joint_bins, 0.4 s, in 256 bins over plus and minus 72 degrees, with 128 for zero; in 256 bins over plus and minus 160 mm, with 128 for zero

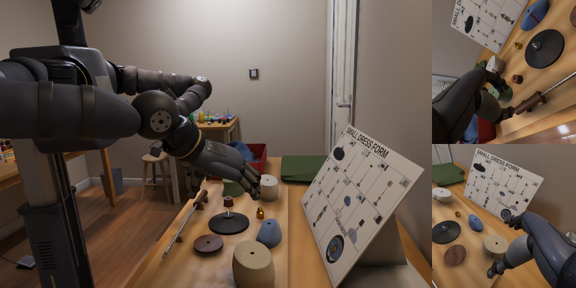R joints 80 99 -91 124 -86 37 -157, 417 -342 1038, -3 40 -91, 100 9 0, 96, tips 15 -12 123, 21 106 124, 4 106 125, -13 107 122, -28 104 102. L joints 80 14 -116 130 33 -104 101, 363 54 923, 9 34 -94, -97 24 0, 37, tips 15 -21 124, 24 -73 125, 7 -73 125, -10 -40 66, -21 -39 60. Torso joints 761. Base. Camera 394 -878 1270, 3 97 -25, 100 -5 -8

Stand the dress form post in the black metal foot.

128 128 128 128 128 128 128 255 128 128 128 128 128 128 128 128 128 128 128 128 128 128 128 119 121 122 120 119 127 127 101 128 128 128 128 128 128 128 128 128 128 128 128 128 128 128 128 128 128 128
